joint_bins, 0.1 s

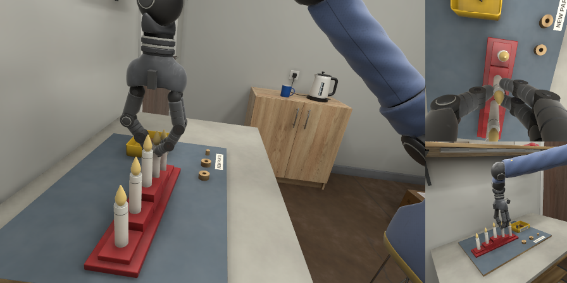R joints 133 16 -124 85 -75 43 -27, 829 -72 979, 0 1 -100, -100 1 0, 6, tips 0 -15 176, 15 15 178, -15 14 177. Torso joints 403. Camera 738 411 1198, -5 -92 -38, -99 1 12

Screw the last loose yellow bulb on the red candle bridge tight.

126 129 132 127 123 125 164 0 128 129 128 128 128 128 128 128 128 128
